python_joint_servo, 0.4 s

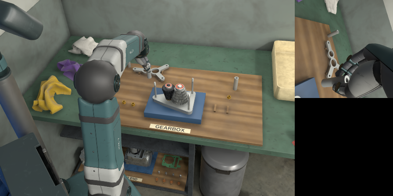R joints -46 7 107 24 -31, 446 387 184, 32 -11 -94, 35 94 1, 10, tips 16 35 124, 24 59 125, 6 60 125. Torso joints 479. Base. Camera -69 -478 930, 37 64 -67, 83 -55 -7
arm.servo_j([-0.795, 0.125, 1.864, 0.423, -0.540])
arm.gripper.move(0.010)
arm.move_thumb(0.016, 0.035, 0.124)
arm.move_index(0.024, 0.059, 0.125)
arm.move_middle(0.006, 0.060, 0.125)
torso.move(0.479)
base.move(0.000, 0.000, 0.000)

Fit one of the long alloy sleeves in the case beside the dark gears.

arm.servo_j([-0.737, 0.033, 1.938, 0.450, -0.543])
arm.gripper.move(0.000)
arm.move_thumb(0.017, 0.047, 0.120)
arm.move_index(0.023, 0.053, 0.123)
arm.move_middle(0.006, 0.053, 0.122)
